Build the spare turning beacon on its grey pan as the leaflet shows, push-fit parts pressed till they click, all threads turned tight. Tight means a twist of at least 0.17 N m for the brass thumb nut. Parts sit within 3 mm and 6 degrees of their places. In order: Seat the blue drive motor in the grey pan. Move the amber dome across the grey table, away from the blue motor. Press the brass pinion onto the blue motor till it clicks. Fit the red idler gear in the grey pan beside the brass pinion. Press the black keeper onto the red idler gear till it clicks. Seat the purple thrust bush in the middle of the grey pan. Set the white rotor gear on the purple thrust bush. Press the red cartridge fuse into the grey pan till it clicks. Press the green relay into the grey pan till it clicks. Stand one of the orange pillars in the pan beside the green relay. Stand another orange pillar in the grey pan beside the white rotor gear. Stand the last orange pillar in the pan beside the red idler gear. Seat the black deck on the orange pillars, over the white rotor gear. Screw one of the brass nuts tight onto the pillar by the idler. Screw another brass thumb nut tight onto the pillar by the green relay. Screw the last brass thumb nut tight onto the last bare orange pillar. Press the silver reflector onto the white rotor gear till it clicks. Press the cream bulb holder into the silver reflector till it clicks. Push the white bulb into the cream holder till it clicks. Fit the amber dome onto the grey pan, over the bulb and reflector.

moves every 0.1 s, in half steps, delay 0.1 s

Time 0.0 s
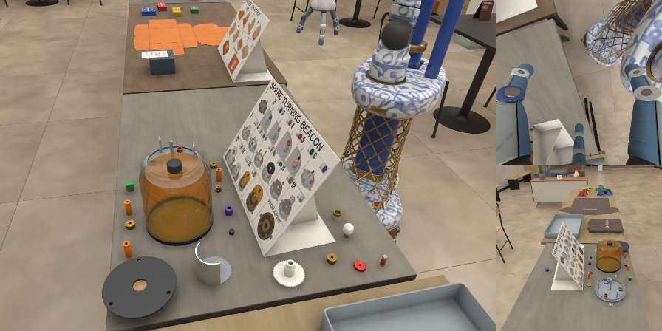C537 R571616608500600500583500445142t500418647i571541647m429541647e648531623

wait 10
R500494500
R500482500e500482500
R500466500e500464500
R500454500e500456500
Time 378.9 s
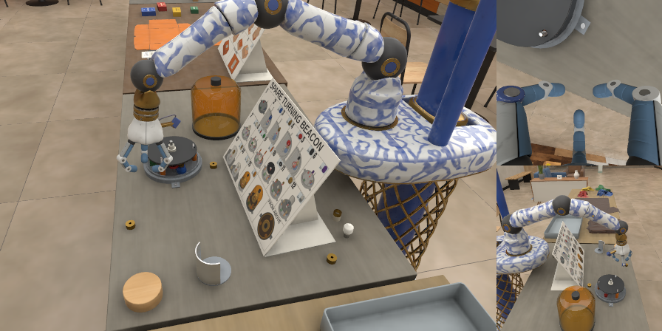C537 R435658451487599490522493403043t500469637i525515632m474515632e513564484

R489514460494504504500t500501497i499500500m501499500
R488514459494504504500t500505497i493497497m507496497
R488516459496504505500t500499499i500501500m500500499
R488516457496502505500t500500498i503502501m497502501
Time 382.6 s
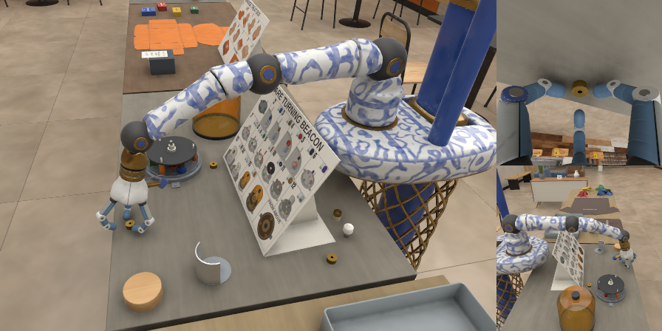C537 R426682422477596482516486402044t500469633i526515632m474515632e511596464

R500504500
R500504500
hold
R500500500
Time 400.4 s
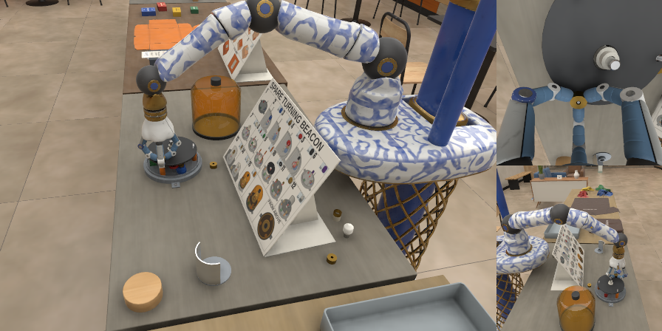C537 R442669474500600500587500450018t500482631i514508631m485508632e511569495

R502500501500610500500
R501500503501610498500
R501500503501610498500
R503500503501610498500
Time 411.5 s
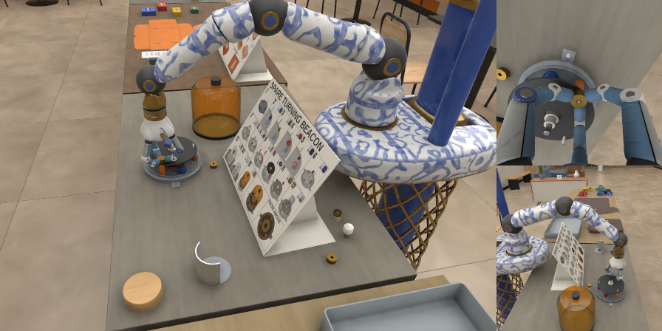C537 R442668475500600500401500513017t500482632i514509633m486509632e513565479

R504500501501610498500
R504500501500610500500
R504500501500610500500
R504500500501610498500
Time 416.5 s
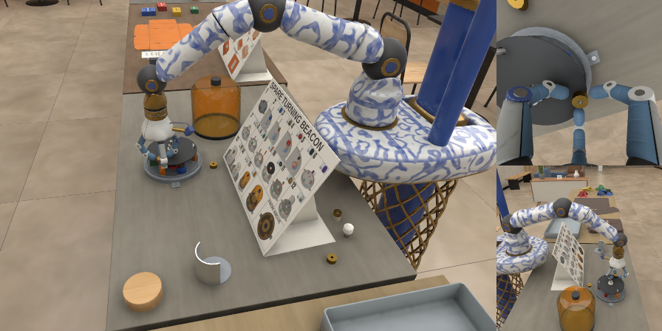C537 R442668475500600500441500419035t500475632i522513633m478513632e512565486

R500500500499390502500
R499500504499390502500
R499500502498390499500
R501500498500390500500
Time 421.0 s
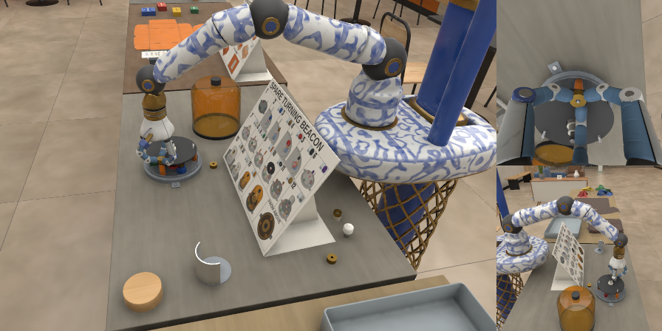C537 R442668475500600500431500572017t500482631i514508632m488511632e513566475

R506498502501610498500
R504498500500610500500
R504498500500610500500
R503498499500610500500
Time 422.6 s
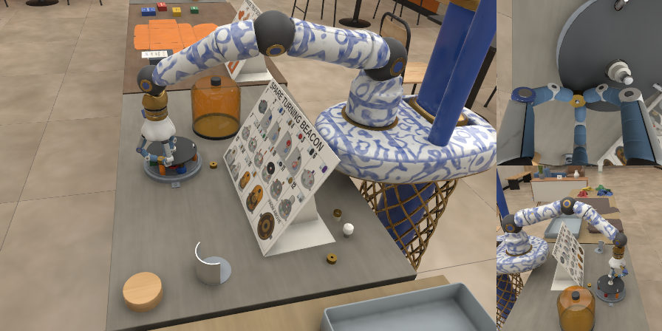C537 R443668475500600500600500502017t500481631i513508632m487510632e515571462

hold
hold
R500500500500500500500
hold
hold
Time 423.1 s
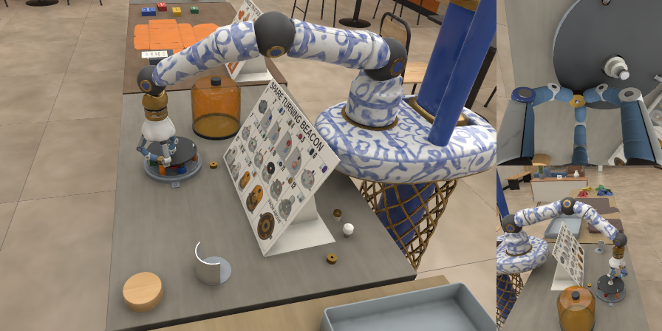C537 R443668474500600500600500493017t500481631i513507632m487510632e515572461

hold
R497500501t500508495i486495490m512490489
R497498503500498500500t500504498i494498496m505495496
Rt500499500i500499500m500500501
Ri501500500m499500500
Rt500498500i502500500m499500500
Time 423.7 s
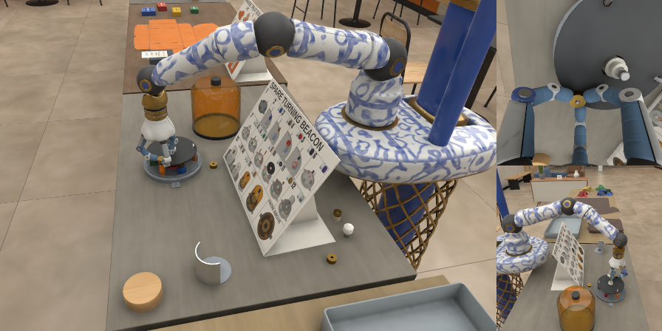C537 R443668475500600500600500495018t500481631i513508632m486510632e515572462

R499500502500492500500t500497500i502501500m498500500
R500500500500456500500t500495500i505502499m496502499
R500500500500420500500t500495501i507504500m493502500
R500500500499402502500t500497501
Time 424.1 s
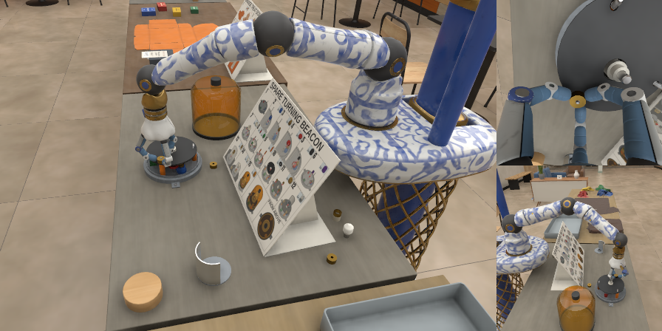C537 R443668475500600500600500508025t500477632i516509632m484512633e515571462

R499500502499396502500i506503501
R499498502500394500500i502501500m499500500
R500500500500396500500
R500500500498396499500
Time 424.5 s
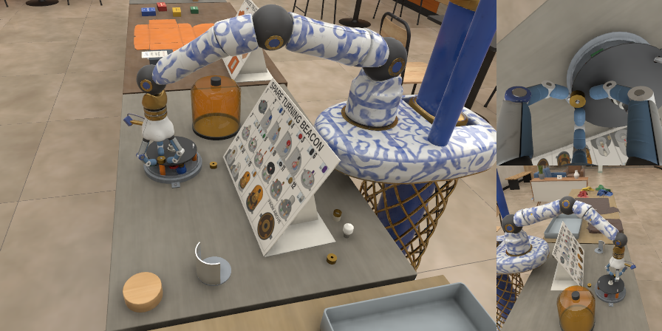C537 R442668475500600500567500574035t500474633i522513633m478513633e515569466

R501498498498396499500
R500498500499394502500
R502500501499402502500
R502500501500440500500
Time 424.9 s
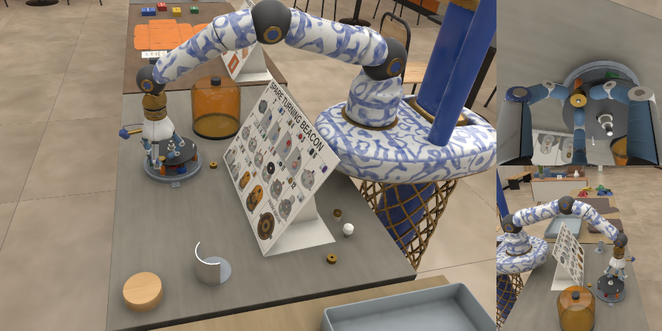C537 R442668475500600500495500600035t500474633i522513632m478513633e514567471

R500500500500480500500
hold
hold
Rt500504500i498499500m502498500
Rt500506500i496498500m504497500
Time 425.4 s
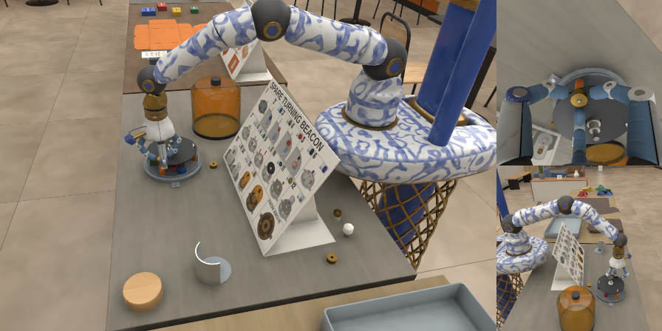C537 R442668475500600500469500595035t500474633i522513632m478513633e514566472

Ri496498500m504497500
R500498500500502500500t500504500i496498500m504497500
Rt500503500i496497500m505497500
Rt500498500i496497500m505498500
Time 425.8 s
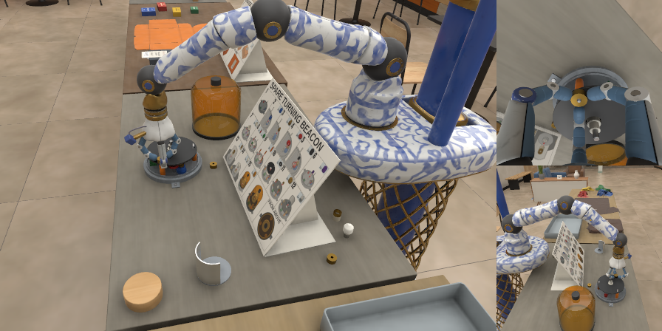C537 R442668475500600500469500595025t500480633i518511632m482510633e514566472

R499500502500502500500i498499500m505498500
R500500500500504500500i501500500m502499500
R500500500500514500500t500506497i494497496m506497495
R500500500500524500500t500511495i488493492m511494491
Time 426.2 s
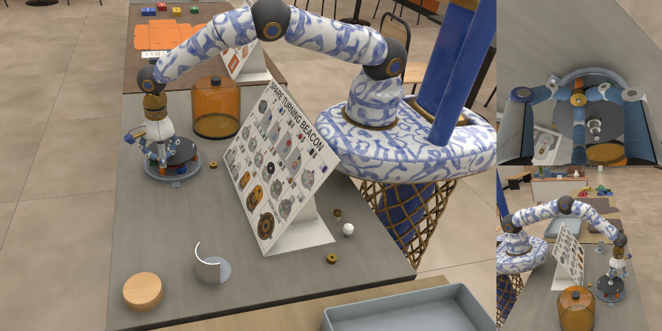C537 R442668475500600500471500596021t500478633i516509633m486508633e514566472

R500500500500532500500t500511494i486492490m513493489
R500498500500536500500t500508495i488494492m511493492
R500498500500536500500t500507496
R500498500500536500500t500508496i486496492
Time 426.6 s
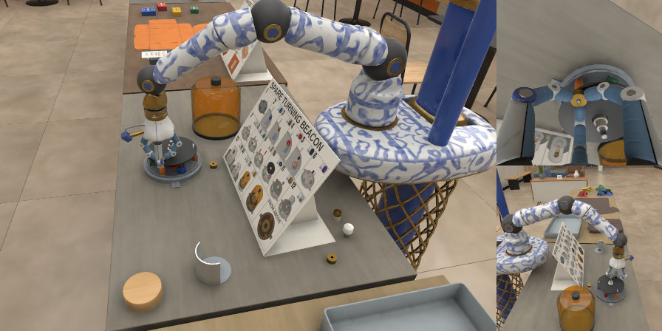C537 R442668475500600500492500600018t500482632i516507632m488509632e514567471

R500498500500538500500t500509494i485495490m512490490
R500498500500538500500t500511493i483495489m513489488
R500498500500536500500i482495488m514488487
R500498500500536500500m514488488
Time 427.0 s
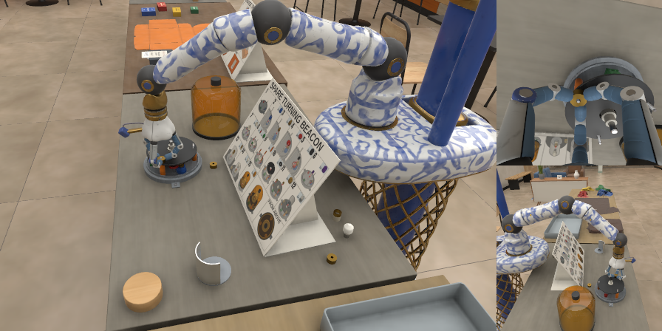C537 R442668475500600500520500598018t500482632i516506632m488509632e514567469

R500498500500536500500
R499498502500536500500
R499498502500528500500
R499498502500518500500i482496488m513486487
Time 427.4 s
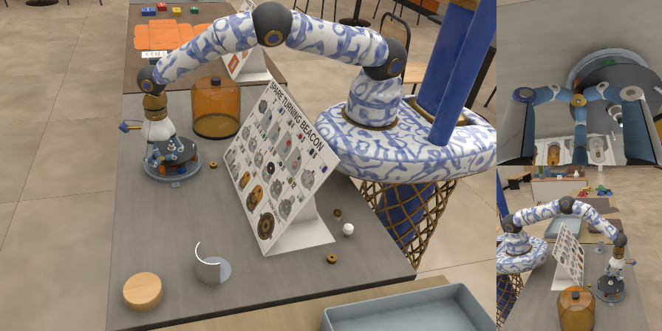C537 R443668475500600500547500588017t500482632i516506632m488510632e514568468

R499498502500514500500
R499498502500512500500
R499498502500512500500i482497489m512485488
R499498502500512500500
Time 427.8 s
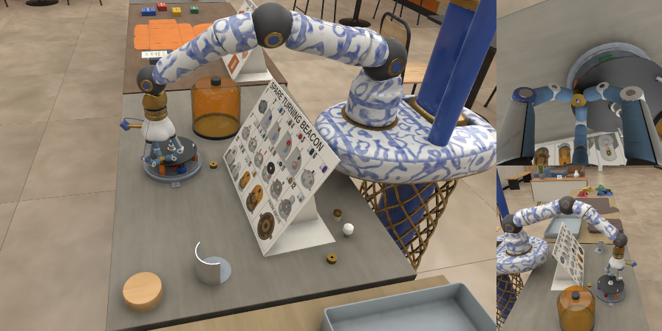C537 R443668475500600500555500584017t500482632i516506632m488510632e514568467

R499498502500514500500
R499500502500514500500
R500500500500496500500
hold
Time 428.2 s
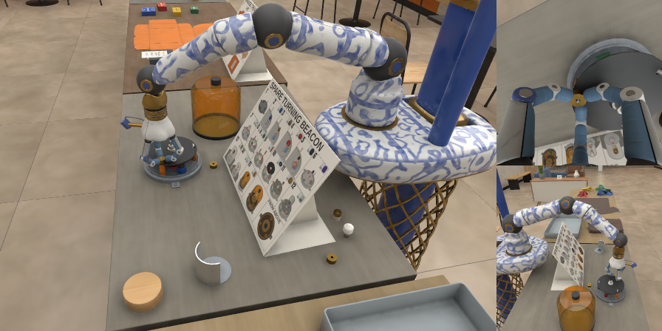C537 R443668475500600500562500578017t500482632i515507632m488510632e514569467

Ri482497489m512484487
hold
hold
R500500500500506500500
R500500500500512500500
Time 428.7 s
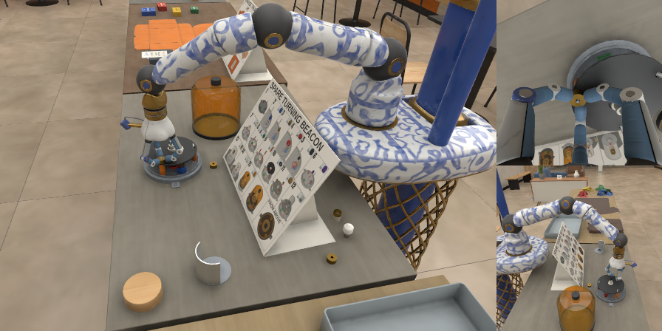C537 R443668475500600500559500581017t500481632i514508632m487509632e514569467

R500500500500516500500
R500500500500516500500
R500500500500512500500
hold
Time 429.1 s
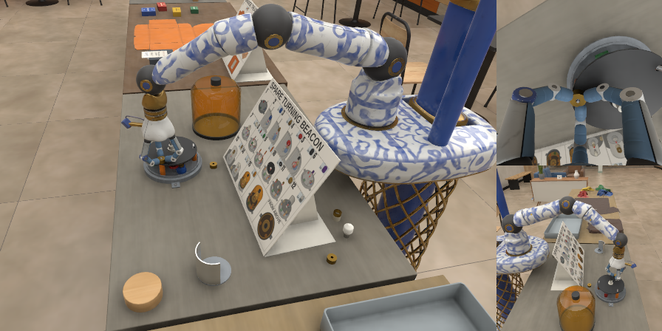C537 R443668475501600500566500575017t500481632i514508632m488510632e514569467

Rt500512492i483497489m512483486
hold
Rt500509494i487498492m511489490
Rt500503498i495499498m503495497
R500500500500500500500t500499500i501500500m499500500
Rt500498500i501501500m499501500
Rt500498500i502501500m498501500
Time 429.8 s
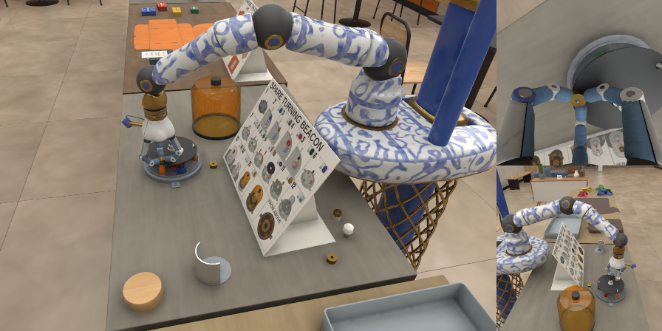C537 R443668475501600500567500574018t500481632i514508632m488510632e514569466

Rt500498500i502501500m498501500
R500498500500498500500t500495500i505503500m493503500
R503488499t500495500i506504500m492503500
R508474495500496500500m493502500
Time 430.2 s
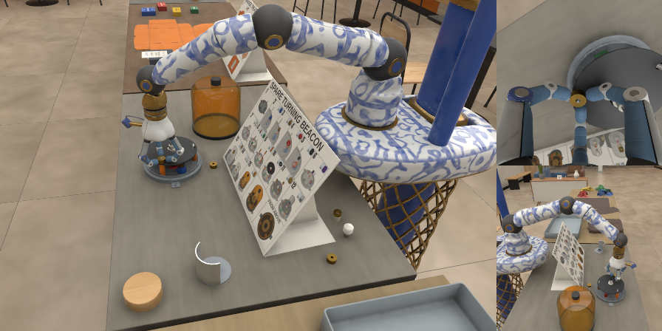C537 R443668475501600500567500575028t500476632i518510632m483512632e514569466

R528460483500482500500
R548450469500464500500i502501501m498500500
R566448454500446500500
R579450449500436500500
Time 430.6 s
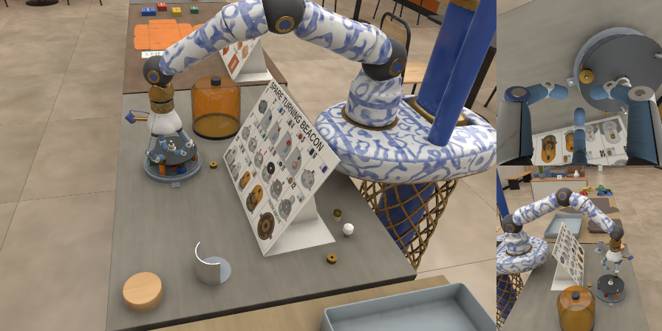C537 R450659470500600500551500586036t500474632i522513632m478514633e519559464

R584450446501434498500
R585450444501434498500
R586452442501432498500
R586452442501432496500
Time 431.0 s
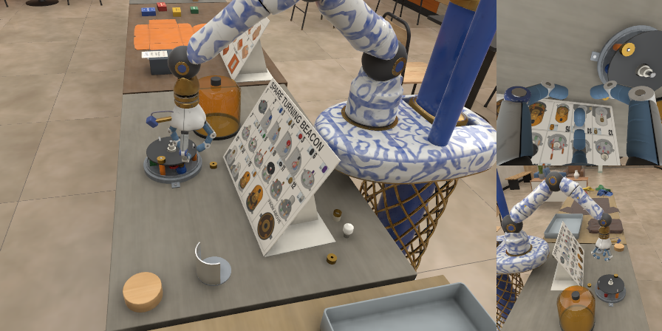C537 R468649458499600500505500600036t500474632i523513633m477514633e533541460

R583450444503432497500
R583450444503432499500
R586450442501432498500
R585452444501434496500
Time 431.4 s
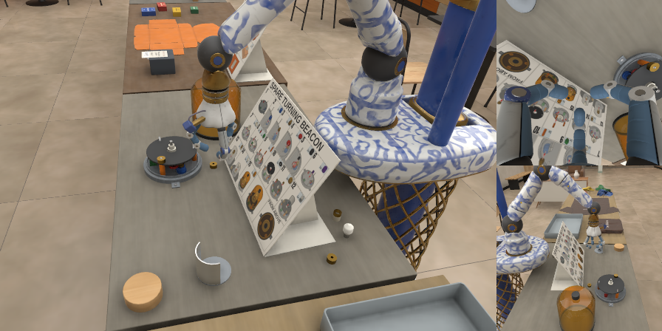C537 R486638445499600502455498589036t500474632i523513633m477514633e548528460

R583452444501434496500
R586450442501432496500
R585450444501432496500
R585452444501432496500
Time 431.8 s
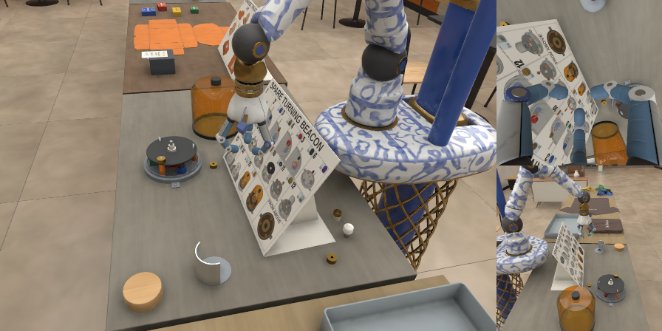C537 R504628433499600502418498557036t500474632i523513633m477514633e561520464

R583452444501434496500
R583452444501434496500
R583450444501432496500
R584452442501432496500
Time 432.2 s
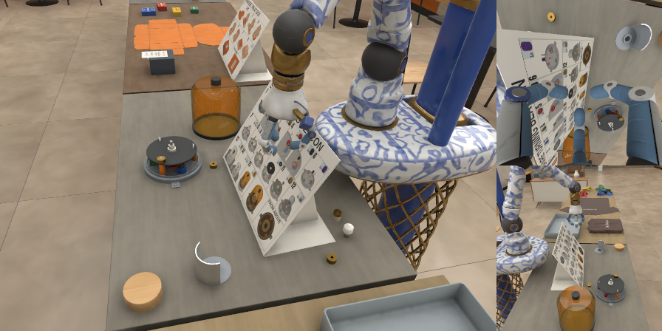C537 R522617421499600503401499510036t500474632i523513633m477514633e572515468

R585452444501434496500
R585452444502434494500
R583454444502434494500
R581464443501434496500
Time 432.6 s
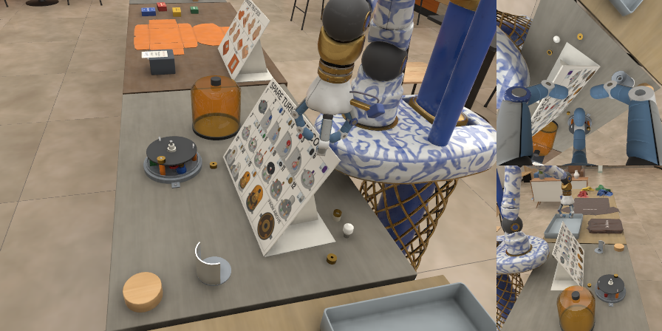C537 R540607409499600505408501460036t500474632i523513633m477514633e579513470

R574500451501442496500
R560542460501452496500
R532578478501474498500
R511602493499492497500
